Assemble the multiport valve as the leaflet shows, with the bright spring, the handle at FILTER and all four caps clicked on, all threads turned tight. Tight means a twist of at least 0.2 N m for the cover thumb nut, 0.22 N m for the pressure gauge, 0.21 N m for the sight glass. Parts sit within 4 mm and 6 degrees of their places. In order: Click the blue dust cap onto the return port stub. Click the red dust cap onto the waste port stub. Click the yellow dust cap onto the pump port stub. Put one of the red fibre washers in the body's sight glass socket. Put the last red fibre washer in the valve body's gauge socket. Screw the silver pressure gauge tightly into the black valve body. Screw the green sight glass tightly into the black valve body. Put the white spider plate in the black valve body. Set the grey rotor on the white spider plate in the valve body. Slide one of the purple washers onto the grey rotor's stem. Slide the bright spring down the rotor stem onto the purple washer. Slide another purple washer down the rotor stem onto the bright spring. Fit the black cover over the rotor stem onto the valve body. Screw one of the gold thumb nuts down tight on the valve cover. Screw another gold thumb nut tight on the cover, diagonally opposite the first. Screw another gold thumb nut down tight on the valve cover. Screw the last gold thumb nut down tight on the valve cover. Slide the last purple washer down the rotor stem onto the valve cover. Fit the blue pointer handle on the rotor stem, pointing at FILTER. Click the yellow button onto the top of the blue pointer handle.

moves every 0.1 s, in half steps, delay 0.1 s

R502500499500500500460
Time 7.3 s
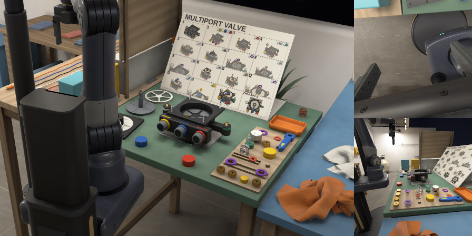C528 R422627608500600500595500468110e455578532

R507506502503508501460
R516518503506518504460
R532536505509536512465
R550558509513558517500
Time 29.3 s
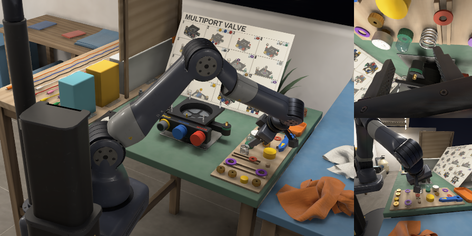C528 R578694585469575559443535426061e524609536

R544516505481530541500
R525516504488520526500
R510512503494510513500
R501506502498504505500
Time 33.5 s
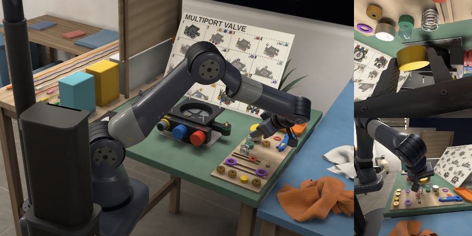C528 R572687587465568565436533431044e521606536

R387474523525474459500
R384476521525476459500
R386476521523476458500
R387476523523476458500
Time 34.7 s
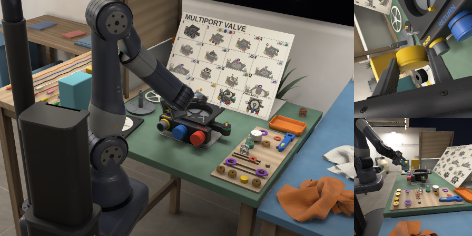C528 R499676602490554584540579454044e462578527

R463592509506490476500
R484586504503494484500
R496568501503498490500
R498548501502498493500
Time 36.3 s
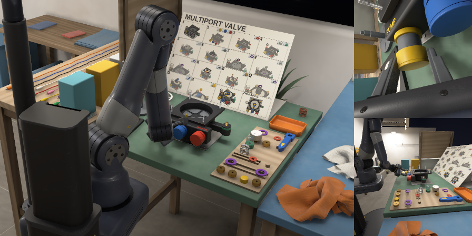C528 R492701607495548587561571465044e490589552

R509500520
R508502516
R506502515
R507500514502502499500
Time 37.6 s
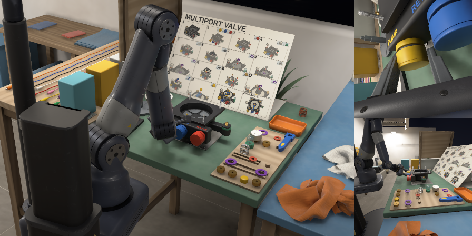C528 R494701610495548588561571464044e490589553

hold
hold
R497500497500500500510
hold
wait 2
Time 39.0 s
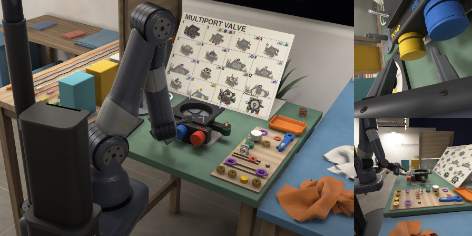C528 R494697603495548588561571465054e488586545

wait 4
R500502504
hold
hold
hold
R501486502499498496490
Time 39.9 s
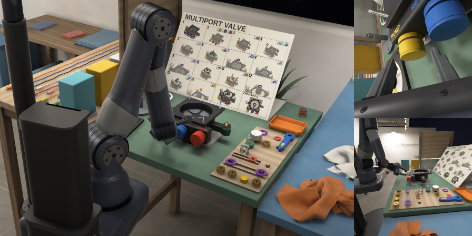C528 R494697603495548588561571465054e488586545

R504466500497496491500
R516438496488488479500
R532422488479480467500
R555436475472470453500
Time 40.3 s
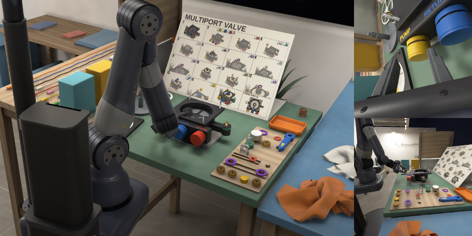C528 R496690603495552585568565465044e476581537

R574464464465460445500
R588494455460450442500
R592518449458444445500
R596532443458438449500
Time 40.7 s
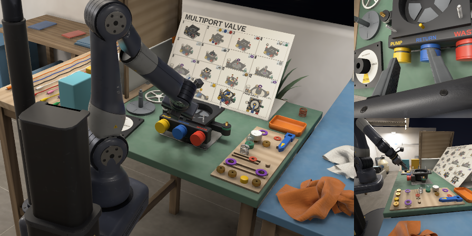C528 R510681594497573569594525477044e462578526

R596538443456432455500
R596542441455428459500
R596542441455426465500
R592540443456426474500
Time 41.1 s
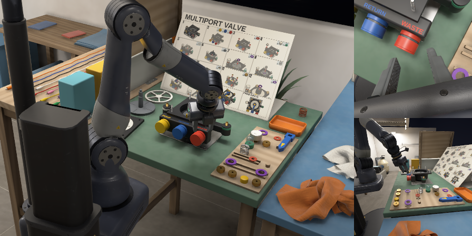C528 R532688581499591541597491524044e475580531

R585536447457428482500
R571532455464438488500
R559526463469448492500
R540520475478464498500
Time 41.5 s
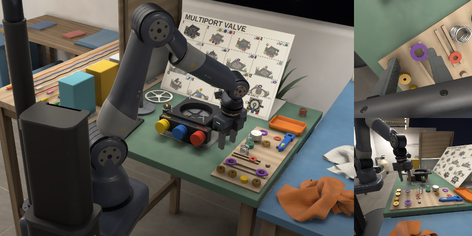C528 R551694569500599511570492571044e489585537

R522514485487478499500
R508508493494488500500
hold
hold
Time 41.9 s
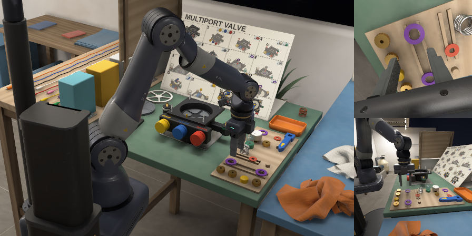C528 R557697565500600500555500583044e495588539

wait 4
R497500503
hold
hold
hold
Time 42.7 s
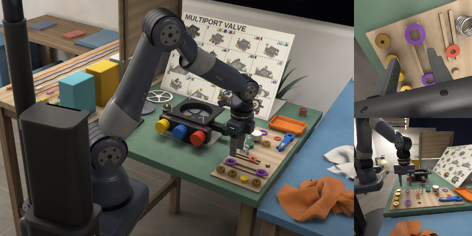C528 R557697565500600500555500584044e495588539

B502498500
B511491500
B522482500
B531474499
B531474499
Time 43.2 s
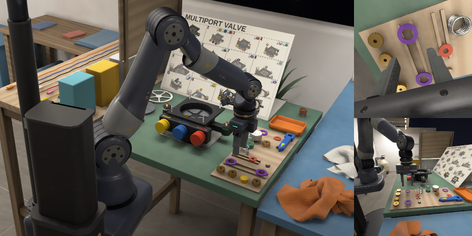C528 R561697568500600500555500584044e500588543

B525479500
B513489500
R495498498499500498500
hold
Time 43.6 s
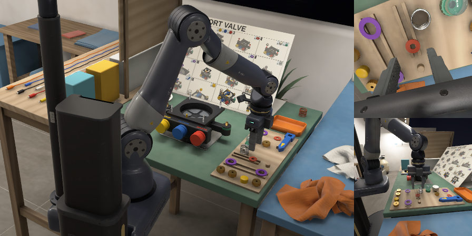C528 R574697576500600500555500584044e512588549

hold
R502500499
hold
hold
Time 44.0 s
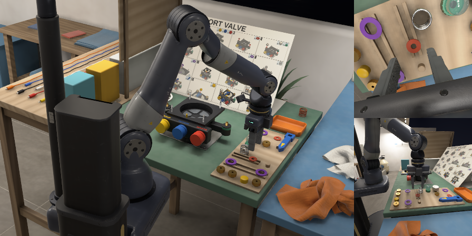C528 R573697575501600500555500584044e512588549

hold
R500510500500500500497
R500522500
R500536500
R500542500
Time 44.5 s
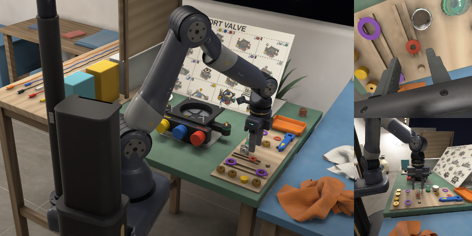C528 R574699575501600499555500584041e513589550

R500538500
R498530501
R500520500
R499512498
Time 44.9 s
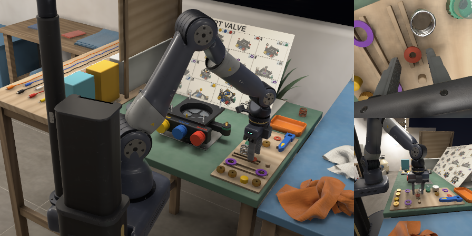C528 R574708575500600499555500584041e518592552

R499506498
hold
hold
R500498500500500500497
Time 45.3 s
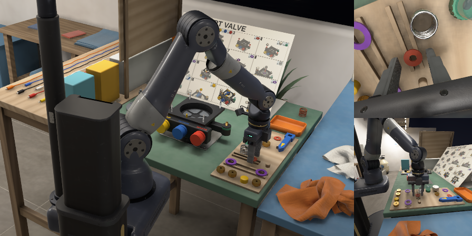C528 R574710575501600500555500584041e519592552

hold
R500500500500500500497
hold
R497498499500500500497
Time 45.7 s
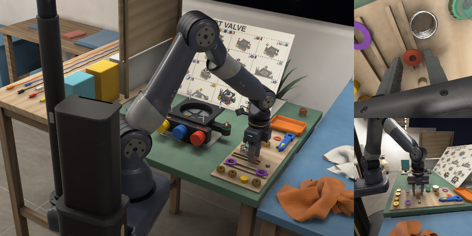C528 R574710575500600499555500584036e519592552

R497498499
R500500500500500500497
R500500500
R500498500500500500497
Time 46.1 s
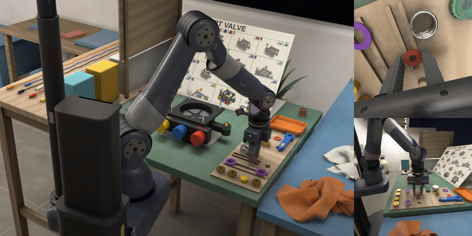C528 R574710575500600499555500584030e519592552

hold
R500500500500500500497
hold
R497500499500500500497
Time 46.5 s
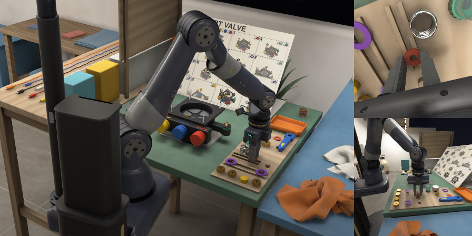C528 R574709575500600499555500584024e519592552

hold
R500504500500500500497
hold
R500500500500500500497
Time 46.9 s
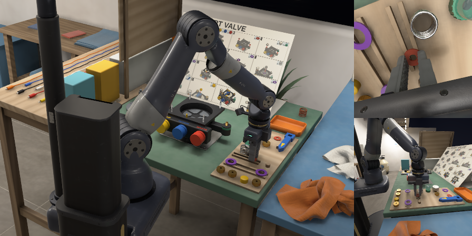C528 R574709575500600499555500584018e519592552

hold
R500500500500500500497
hold
R499500498500500500497
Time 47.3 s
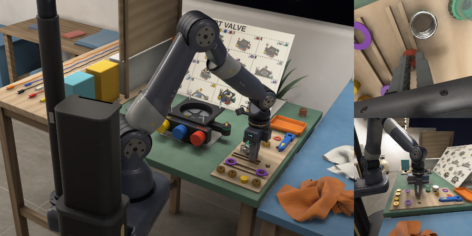C528 R574709575500600499555500584012e519592552

hold
R499500498500500500497
hold
hold
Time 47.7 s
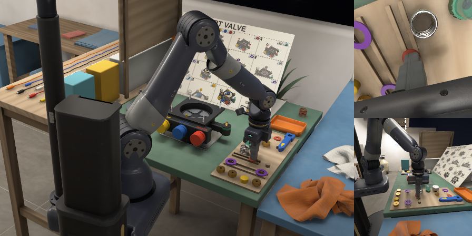C528 R574709575500600500555500584000e519592552

R498500501
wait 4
R500500500500500500540
R500500500500500500540
R500500500500500500540
R500500500500500500532
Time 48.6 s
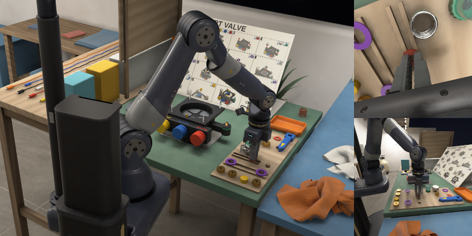C528 R574709575500600499555500584012e519592552

hold
hold
hold
hold
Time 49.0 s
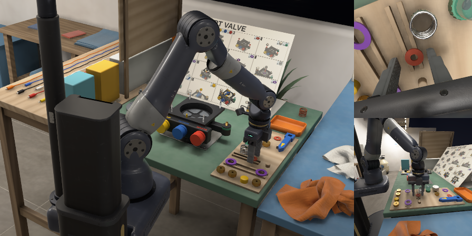C528 R574709575500600499555501584044e519592552

R497496499
R497484499
R499468498
R500454500
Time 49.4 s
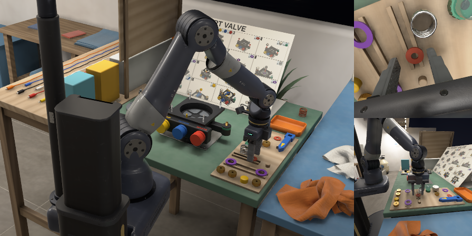C528 R574707575500600499555500584044e518592552

R500446500
R498456501
R497472499
R499486498
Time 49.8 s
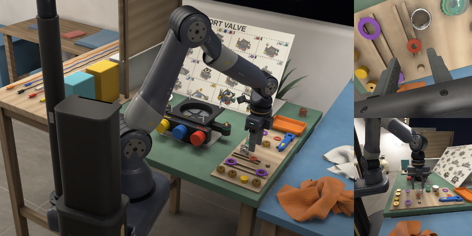C528 R574697575500600499555500584044e513588550

R500496500
hold
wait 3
R501498497
R500498496
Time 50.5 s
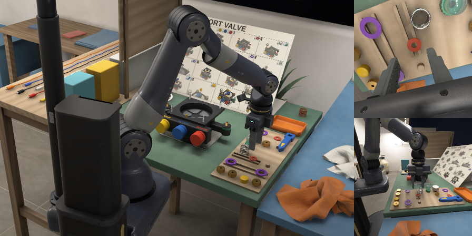C528 R574697575500600499555501584044e512588549

hold
hold
hold
R500510500502500499497
R501524502
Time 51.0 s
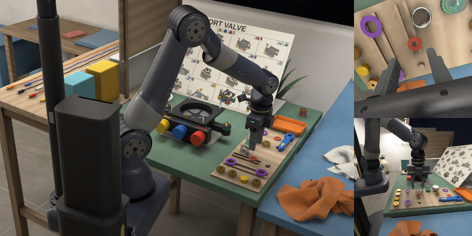C528 R574696575500600499555501584044e512588549

R501536502499500498496
R500542504
R499540503
R500532500
